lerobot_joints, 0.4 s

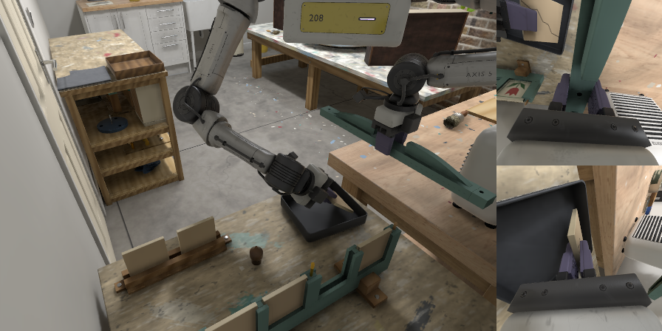R joints 30 25 -70 94 85 -65 12, 312 18 890, -44 62 -64, -38 52 77, 8. L joints 80 39 -117 141 58 -77 152, 268 144 1033, 0 0 -100, -69 73 0, 32. Torso joints 509. Base. Camera 970 -24 1443, -79 -21 -58, -24 97 -2
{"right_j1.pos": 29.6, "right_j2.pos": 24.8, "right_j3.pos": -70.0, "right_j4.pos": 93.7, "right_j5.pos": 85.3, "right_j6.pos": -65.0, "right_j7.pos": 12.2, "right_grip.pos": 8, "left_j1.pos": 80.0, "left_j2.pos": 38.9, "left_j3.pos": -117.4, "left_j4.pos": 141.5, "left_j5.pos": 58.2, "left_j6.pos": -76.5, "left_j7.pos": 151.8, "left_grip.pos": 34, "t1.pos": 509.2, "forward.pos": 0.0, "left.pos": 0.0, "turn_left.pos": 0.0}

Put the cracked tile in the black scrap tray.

{"right_j1.pos": 28.9, "right_j2.pos": 24.0, "right_j3.pos": -70.2, "right_j4.pos": 91.2, "right_j5.pos": 85.3, "right_j6.pos": -64.4, "right_j7.pos": 10.0, "right_grip.pos": 51, "left_j1.pos": 80.1, "left_j2.pos": 38.9, "left_j3.pos": -117.4, "left_j4.pos": 141.5, "left_j5.pos": 58.2, "left_j6.pos": -76.5, "left_j7.pos": 151.8, "left_grip.pos": 0, "t1.pos": 509.3, "forward.pos": 0.0, "left.pos": 0.0, "turn_left.pos": 0.0}
